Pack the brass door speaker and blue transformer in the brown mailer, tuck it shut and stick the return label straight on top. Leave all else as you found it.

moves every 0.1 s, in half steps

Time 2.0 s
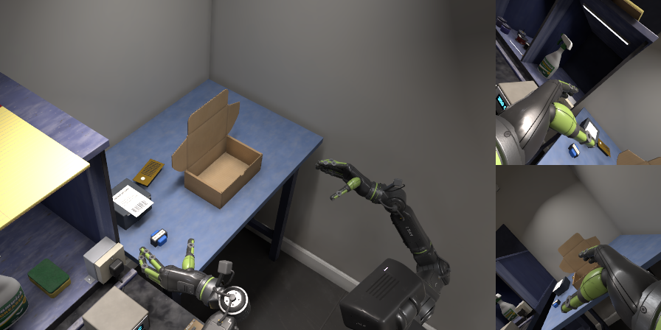C546 R581774504404502471471473592096t515488623i521606624m504606625r487607622l472604602e676836465 L470754422467515593594504533096t515512623i521394624m504394625r487393622l472396602e478770321

R499498499
R500496500 L499496499
R500488500e500490500 L499488499e500490500
R499478499e500480500 L499478499e500478500
R500468497e500470500 L500470500e500470500
R500462500e500464500 L500462500e500464500
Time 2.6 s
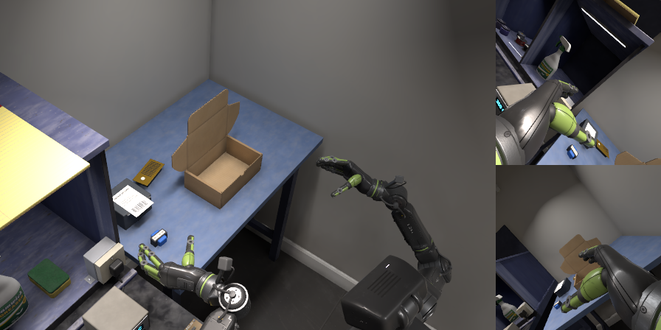C546 R581770504404502471471473592096t515488623i521606624m504606625r487607622l472604602e676832466 L470750423467515593594504533096t515512623i521394624m504394625r487393622l472396602e478766321

R500452500e500456503 L501452499e500458500
R499448499e502450504 L501448499e501454501
R499452499e503454503 L499452499e500456500
R500458500e500460500 L499458499e500460500
R500460500e500462500 L499460499e500460500
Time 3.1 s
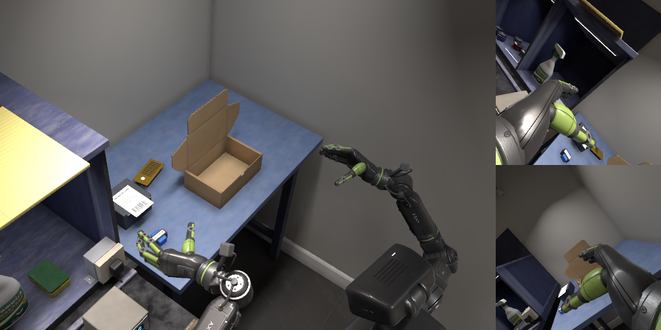C546 R581757504404502471471473592096t515488623i521606624m504606625r487607622l472604602e677819466 L470737423467515593594504533096t515512623i521394624m504394625r487393622l472396602e478754322

R500460497e499462499 L499462499e500462500
R500458497e500460500 L500460497e500460500
R499460499e500462500 L500462497e500460500
R500460500e500460500 L500460497e500460500
R501460499e499462499 L500460500e500460500
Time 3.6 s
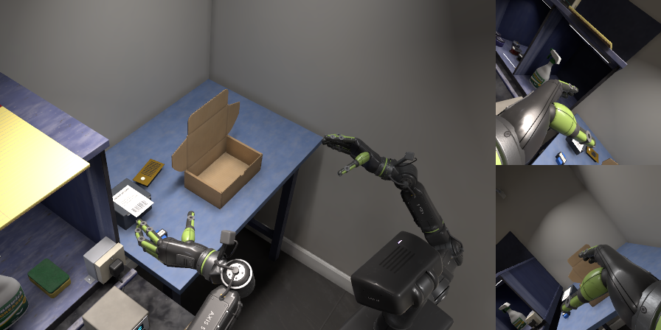C546 R581746504404502471471473592096t515488623i521606624m504606625r487607622l472604602e677808466 L470726422467515593594504533096t515512623i521394624m504394625r487393622l472396602e478743321

R500458497e500460500 L500458500e500460500
R499460499e500460500 L501460499e500462500
R499458499e500460500 L500458497e500460500
R501458499e500460500 L500458497e500460500
R501460499e499462499 L500460497e500462500
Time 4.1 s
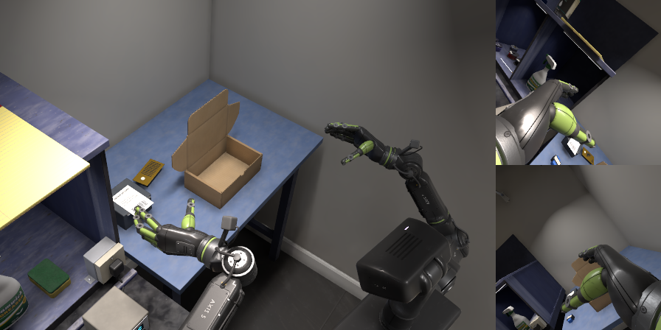C546 R581735504404502471471473592096t515488623i521606624m504606625r487607622l472604602e677797466 L470715423467515593594504533096t515512623i521394624m504394625r487393622l472396602e478732322

R500458497e500460500 L500460497e500460500
R500456497e500458500 L500458497e500458500
R500456497e500458500 L501456499e500458500
R501460499e499462499 L501458499e500460500
R501458499e500460500 L500458497e500460500
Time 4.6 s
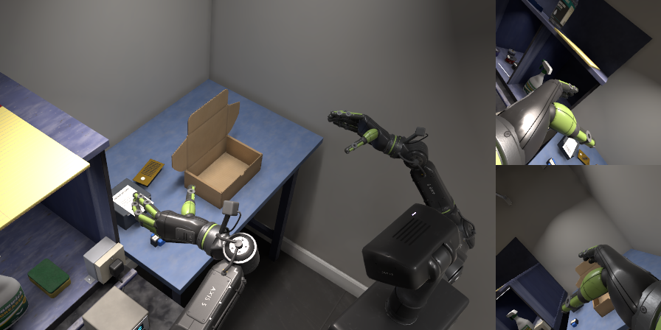C546 R581724504404502471471473592096t515488623i521606624m504606625r487607622l472604602e676786466 L470704423467515593594504533096t515512623i521394624m504394625r487393622l472396602e478721322

R500460497e499462499 L500462497e500462500
R500468497e498468496 L500468497e499464499
R500478497e498478493 L500478497e499474499
R501486496 Le500486500
L503496497
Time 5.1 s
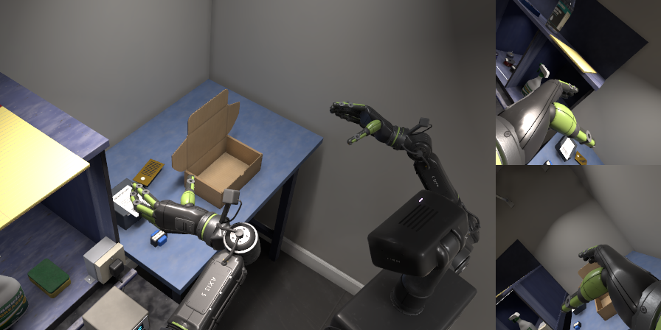C546 R581717504404502471471473592096t515488623i521606624m504606625r487607622l472604602e676778465 L469697423467515593594504533096t515512623i521394624m504394625r487393622l472396602e478713321

hold
hold
R501496499
L500496497t500499500i500501500m500501500r500501500l500501500
R502506504497498500500 L500500489499504501500t500491501i500509501m500506500r500507500l500505503
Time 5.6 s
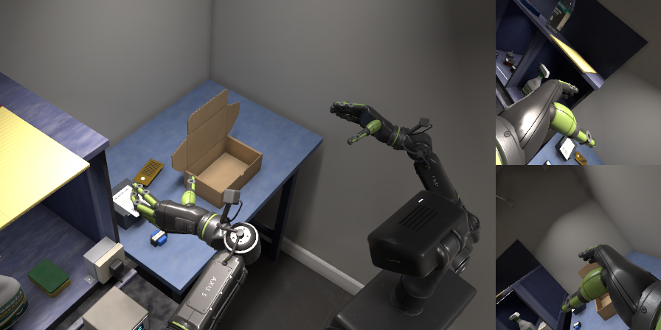C546 R581717504404502471471473592096t515488623i521606624m504606625r487607622l472604602e676778465 L470697423467515593594504532096t515511623i521396625m504394625r487394622l472397603e478713321

R502520513490496502500 L500504473497508506500t500485503i500508502m500507500r500508500l500505503e508512456
R504534528479494505500 L501508455496514510500t500493501i500506501r500505500l500502501e518522424
R509544544468490511500 L502514442493520513500i500503500m500505500r500505500l500503501e526540404
R512540549461488519500 L500518435491524513500t500494500i500503500m500502500l500503501e531564401
R513526545457486526500 L497518435491526513500t501476500i500511501m500507500
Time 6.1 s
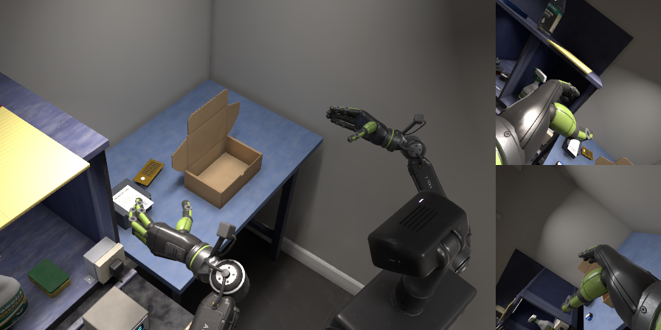C546 R583726515408482464464495593096t515488623i521606624m504606625r487607622l472604602e672785463 L470701409482518597598516515078t515497625i521406626m504403625r488404622l473406607e483722301

R511514538454486529500 L499520436491524513500t500495500i500502500m500502500
R510504534453486527500 L500518435491524513500t500509499i500497499
R505498527454482526500 L500516435492524514500
R501494520456480524500 L500516435492524514500
R495490514453480522500 L502518436492526514500
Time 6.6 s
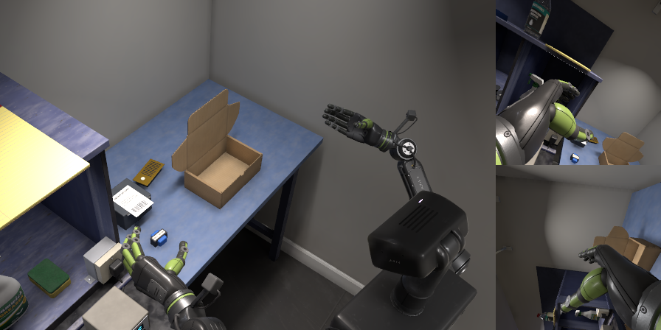C546 R585726523424445466447523581096t515488623i521606624m504606625r487607622l472604602e664791463 L470707392502525597595528491081t515501625i521405625m504405625r488404622l473407608e497745282

R489490512453478519500 L502518436491526516500e557554465
R483488509454476517500 L500516438491524516500t500501500
R479486505454474515500 L499516439491522513500
R475484501455472513500 L501514449492520512500
R470484497454472512500 L503510462495518512500
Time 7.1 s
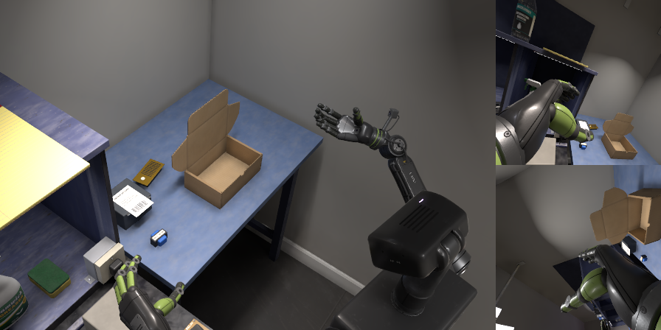C546 R579721525441422480425543550096t515488623i521606624m504606625r487607622l472604602e661789466 L471712376518533593587538469082t515502625i521405625m504405625r488404622l473407608e510758275

R467484494452472510500 L503506479
R466482490455470510500 L501502493497504503500
R466480487455470510500
R465478484454470509500
R465478482455470510500 L503498500
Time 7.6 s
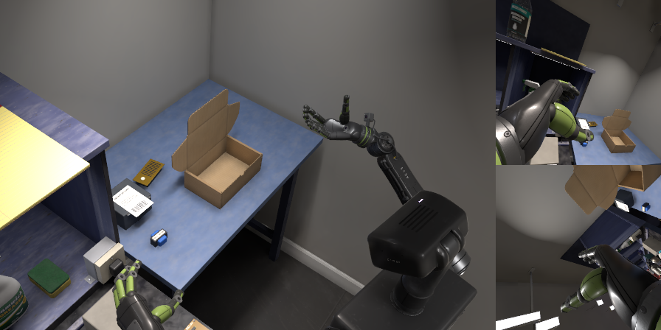C546 R569716522453412502412547504096t515488623i521606624m504606625r487607622l472604602e659785471 L471712374521534592585540466082t515502625i521405625m504405625r488404622l473407608e510760275

R465476476455468510500
R466476474455468510500
R469478474457468512500
R471478473457468512500
R472478471457470512500
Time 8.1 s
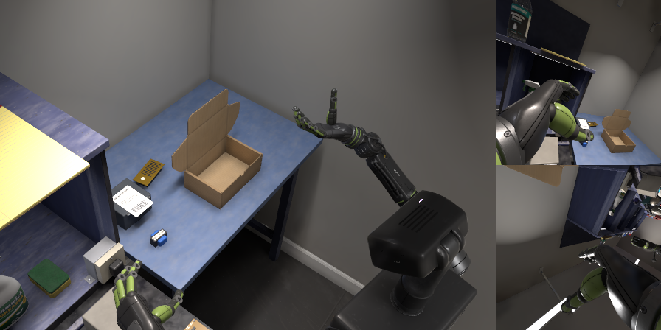C546 R560710516458413526413530460096t515488623i521606624m504606625r487607622l472604602e654783474 L471712374521534592585540466082t515502625i521405625m504405625r488404622l473407608e510760275

R473482473457470512500
R475484471457468512500
R479486473455470513500
R481488474455470513500
R481492477455470513500
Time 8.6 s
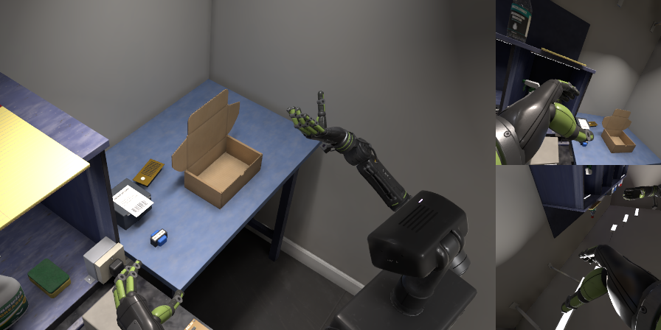C546 R553706510457425550428495430096t515488623i521606624m504606625r487607622l472604602e649785475 L471712374521534592585540466082t515502625i521405625m504405625r488404622l473407608e510760275

R481492480454472512500
R482496481454472509500
R484500485454474509500
R482504487452474508500
R483506489451476506500
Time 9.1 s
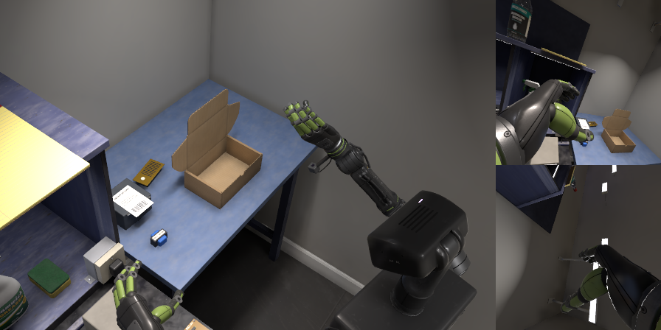C546 R547708506447448567450456426096t515488623i521606624m504606625r487607622l472604602e643787474 L471712374521534592585540466082t515502625i521405625m504405625r488404622l473407608e510760275

R481512494449478505500
R481518496451480503500
R485520502449482502500
R486522506446484502500
R491520513446486505500
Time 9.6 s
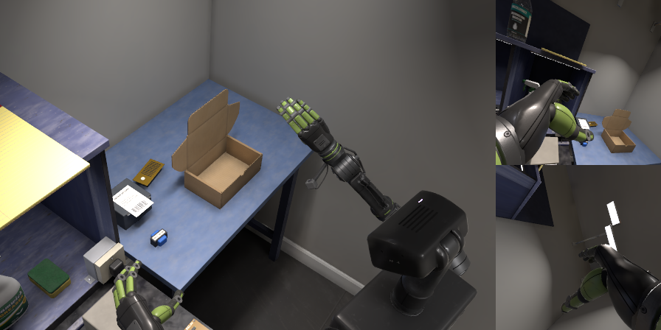C546 R541715507435483574463422450096t515488623i521606624m504606625r487607622l472604602e639790473 L471712374521534592585540466082t515502625i521405625m504405625r488404622l473407608e510760275

R494520519446488505500
R498522523445492506500
R501524525447496508500
R501526528447496508500
R503528530445498506500
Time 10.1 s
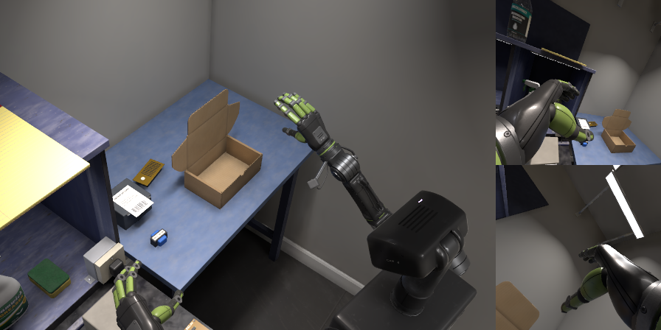C546 R539723513430517570471404494096t515488623i521606624m504606625r487607622l472604602e631794469 L471712374521534592585540466082t515502625i521405625m504405625r488404622l473407608e510760275

R506530532445500504500
R508532535443500502500
R511534538445504501500
R516534539446506499500
R519530539448508498500
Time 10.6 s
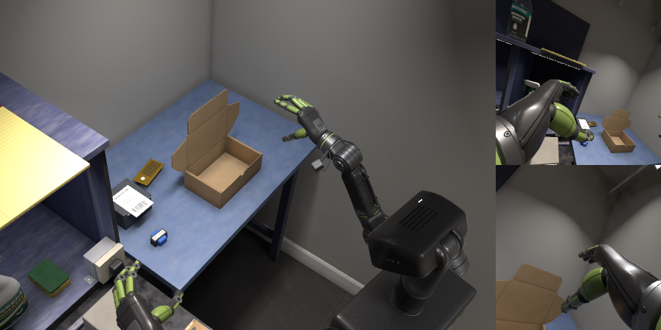C546 R541734523431550553472415544096t515488623i521606624m504606625r487607622l472604602e623794468 L471712374521534592585540466082t515502625i521405625m504405625r488404622l473407608e510760275

R523526537452510499500
R524520530462510497500
R519512520474506498500
R513504512484504499500
hold
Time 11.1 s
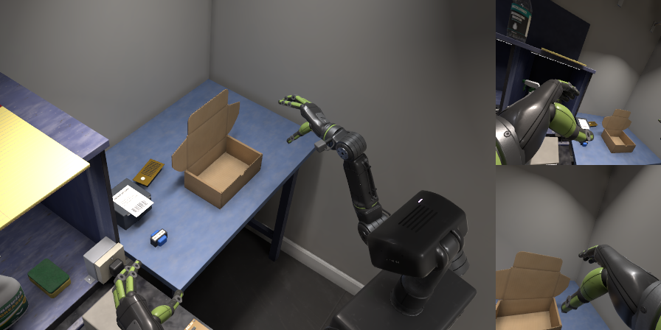C546 R545739528435564541475430567096t515488623i521606624m504606625r487607622l472604602e618790471 L471712374521534592585540466082t515502625i521405625m504405625r488404622l473407608e510760275

R504498501
R503498500
hold
hold
hold
R506496500 L506496500
hold
R506496500 L506496500
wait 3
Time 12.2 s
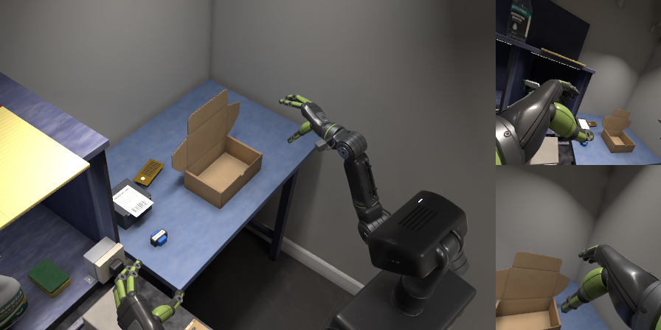C546 R545739528435564542475430567096t515488623i521606624m504606625r487607622l472604602e618790471 L471712374521534592585540466082t515502625i521405625m504405625r488404622l473407608e510760275

B503495501
B509488503
B516481506
B521473507
B526466509
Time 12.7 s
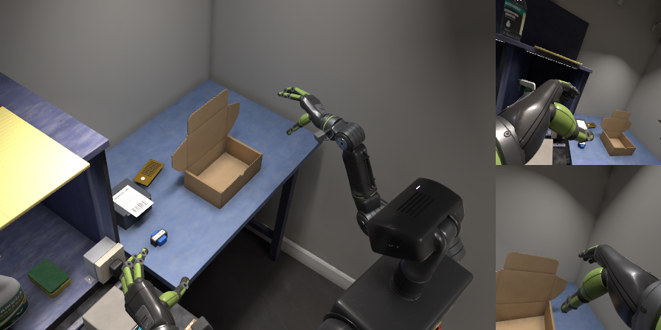C546 R545738539435564541473430566096t515488623i521606624m504606625r487607622l472604602e619790481 L473712383519534592586540467082t515502625i521405625m504405625r488404622l473407608e513760284

R502504507500500500500 B531461511
B534456512
B537452513
R500498500 B539450514
B541448514
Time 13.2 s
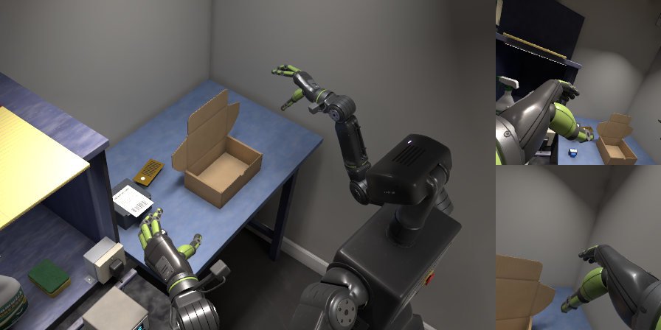C546 R542739569433564538470430565096t515488623i521606624m504606625r487607622l472604602e618790513 L478712410514534593587540472082t515502625i521405625m504405625r488404622l473407608e523760311

B541447514
B541447514
B540449514
B537453513
B534457512
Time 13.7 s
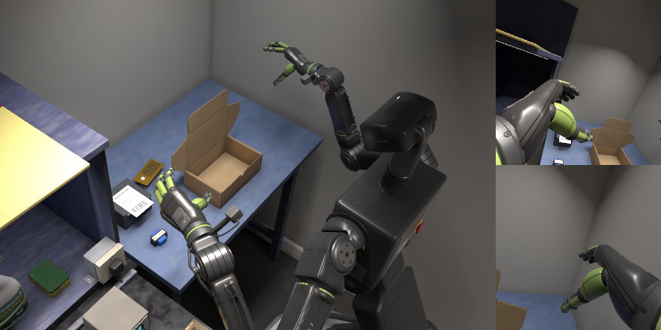C546 R536739602431564534467430563096t515488623i521606624m504606625r487607622l472604602e616790550 L481712440509535593589540476082t515502625i521405625m504405625r488404622l473407608e531760342

B530461510
B526467509
B520474507
B515481505
B509488503
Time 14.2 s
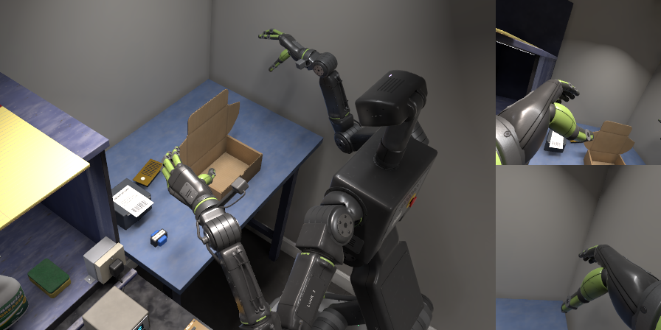C546 R533739619430564532465430562096t515488623i521606624m504606625r487607622l472604602e614790571 L483712455507534594589540479082t515502625i521405625m504405625r488404622l473407608e536760361

hold
hold
hold
hold
hold
